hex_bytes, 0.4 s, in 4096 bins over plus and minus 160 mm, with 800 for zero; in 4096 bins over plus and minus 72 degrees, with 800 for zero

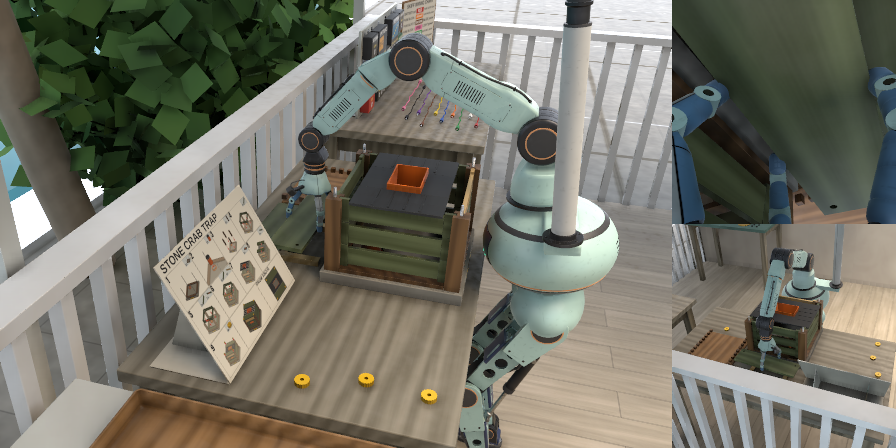R -38 867 1662, 2 100 0, -25 1 97, 111, tips 0 -58 148, 69 40 146, -48 19 149. Base. Camera 951, 1 47 88, 100 -3 0

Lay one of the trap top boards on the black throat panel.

8368E53628018007F253280080080080A7F480180E815800800800800
